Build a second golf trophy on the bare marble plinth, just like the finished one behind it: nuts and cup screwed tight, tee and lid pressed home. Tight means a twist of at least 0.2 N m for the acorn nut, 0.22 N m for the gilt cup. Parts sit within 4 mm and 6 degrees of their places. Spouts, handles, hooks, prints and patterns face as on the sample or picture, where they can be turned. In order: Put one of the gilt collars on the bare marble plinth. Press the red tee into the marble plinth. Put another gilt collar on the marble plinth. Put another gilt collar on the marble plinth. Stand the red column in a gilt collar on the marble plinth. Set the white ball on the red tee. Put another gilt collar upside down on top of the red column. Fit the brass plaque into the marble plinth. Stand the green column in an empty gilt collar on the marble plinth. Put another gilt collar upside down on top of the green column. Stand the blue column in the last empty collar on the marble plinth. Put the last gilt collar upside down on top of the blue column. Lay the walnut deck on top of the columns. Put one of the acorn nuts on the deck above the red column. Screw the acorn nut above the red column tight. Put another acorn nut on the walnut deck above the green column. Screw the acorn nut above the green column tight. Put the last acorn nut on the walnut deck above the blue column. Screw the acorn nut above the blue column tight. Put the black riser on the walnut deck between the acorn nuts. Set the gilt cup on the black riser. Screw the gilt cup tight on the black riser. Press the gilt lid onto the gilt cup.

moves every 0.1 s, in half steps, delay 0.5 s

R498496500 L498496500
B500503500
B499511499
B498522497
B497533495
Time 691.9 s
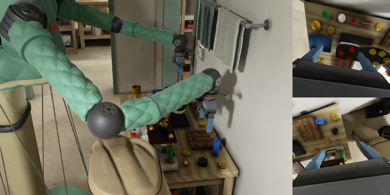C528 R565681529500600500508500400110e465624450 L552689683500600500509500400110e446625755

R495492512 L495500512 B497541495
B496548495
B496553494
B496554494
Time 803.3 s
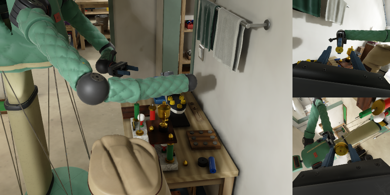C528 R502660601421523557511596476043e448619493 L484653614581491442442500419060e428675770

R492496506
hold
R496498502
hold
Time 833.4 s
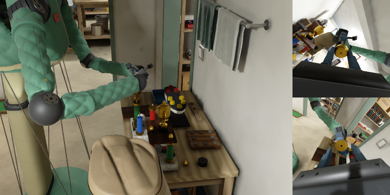C528 R490665627499529596570432521060e413629477 L490666630502471404429432520040e393693765

R498498504e506504506
Re504506506
hold
R498498502502500500460
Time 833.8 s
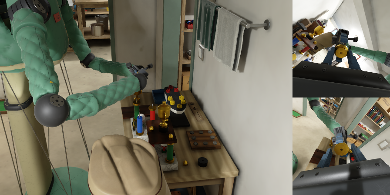C528 R490667632499529596571432521060e416632479 L490666630501471404429432520040e393693765

R498498502502500500460
R496496502500500500460
R498496502498500500460
R496498502500500500490
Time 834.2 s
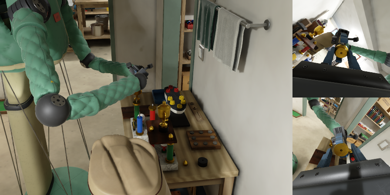C528 R490667632499529596571432521060e416632480 L490666630502471404429432520040e393693765

R496498502500500500490
R496496502500500500490
hold
hold
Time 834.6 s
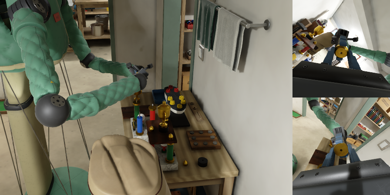C528 R490667632499528596571432521040e416632480 L490666630501471404429432520040e393693765

hold
hold
L498498502500500500516
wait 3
R498498502
hold
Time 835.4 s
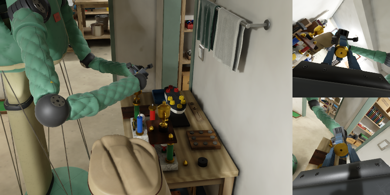C528 R490667632499528596571432520040e416632480 L490666630501471404429432520040e393693765

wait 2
R499490482 L497502522
R500488460496502502500 L496512542504500500468
R499498446481508517500e500442470 L493532554524500499500e514462573
R497512446466512532500e518420471 L493550556544500497500e543428614
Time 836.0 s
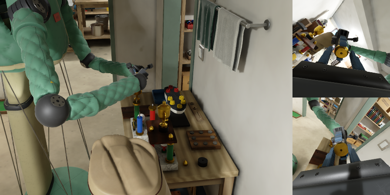C528 R490667632499528596571432521040e415632480 L490666630501471404429432520056e393693765

R501522452458518541500 L493560552558500497500e565404620
R503532456454524543500 L494566542564500498500e581392609
R502534460454528541500 L494566534566500498500
R500532464454530537500 L492564531564502498500
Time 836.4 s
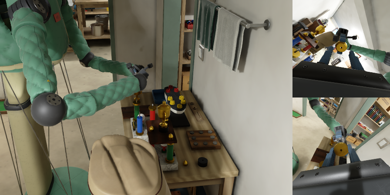C528 R490666626499531595573435521040e413630477 L489669635501474403429431517041e391692768

R500532464454534535500 L492560531564502498500
R500532464454538533500 L492558531566502498500
R498532466454542531500 L492558531568504498500
R498532468455544527500 L492558533568504498500
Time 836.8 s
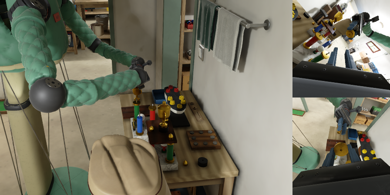C528 R490672615500558582592467524040e417613472 L489683645501517402428432487024e403673793

R500532470455544521500 L494558534566502498500
R500532468455546519500 L494558534564502500500
R498536466455548515500 L492562535566504500500
R500538466457548511500 L492562535566504500500
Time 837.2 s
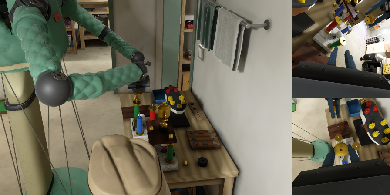C528 R491681606500584555600500500040e423607473 L487698652501566425426450456024e423651803

R498536472462542506500 L494556528556504501500
R497532478470534504500 L493548522544504501500
R497522488480520501500 L493534516528502500500
R496512496488512501500 L494522508518502501500
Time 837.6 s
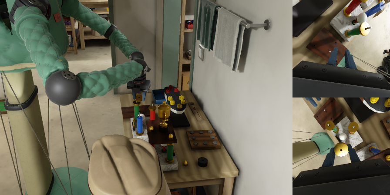C528 R491688600500596528594509468040e429609476 L486710659501591459425473440024e433649798

R496504502 L494510504
L496500500502500500500
L498498502
hold
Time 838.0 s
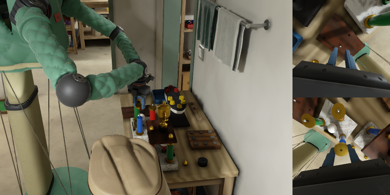C528 R492696593500600504581502442040e435613481 L486722664500600495423497436024e444649786

R498498500
R498502500e508498506
R498506502
R498506502
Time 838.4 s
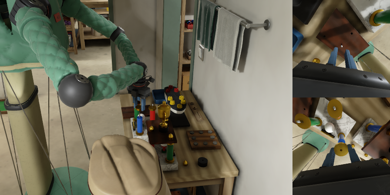C528 R491697593500600500579500439040e437614483 L485724665500600500423500436024e446650783

R498508500
R498508500
R496508502
R496508502
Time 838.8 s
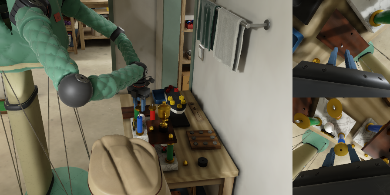C528 R491698593500600500579500439040e437614483 L485724665500600500423500436024e446650783

R498508502
R498510502
R498510502
R498508502
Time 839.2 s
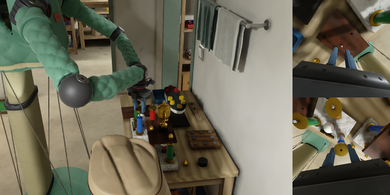C528 R492701593500600500579500439040e437615483 L485724665500600500423500436024e446650783

hold
hold
hold
R498508502502500498500 L498518500
